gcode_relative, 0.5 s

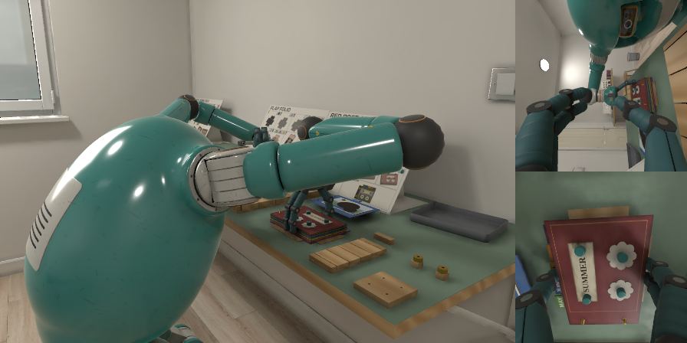R 371 -147 26, 3 0 -100, -100 3 -3, 115, tips 0 -67 146, 12 65 147, -12 65 148. L 413 131 174, -55 -83 3, 6 -8 -100, 39, tips 0 29 146, 12 -28 146, -12 -28 147. Base. Camera -255 -822 378, 55 80 -24, 83 -56 0

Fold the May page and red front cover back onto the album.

T1 G91 G1 X0.0 Y0.0 Z0.0 A0.0 B0.0 C0.0 S126.1
T1 M100 (thumb) 0.0 -17.5 -4.3
T1 M100 (index) 0.0 17.5 -4.1
T1 M100 (middle) 0.0 16.9 -5.1
T2 G91 G1 X0.0 Y0.0 Z0.0 A0.0 B0.0 C0.0 S38.9
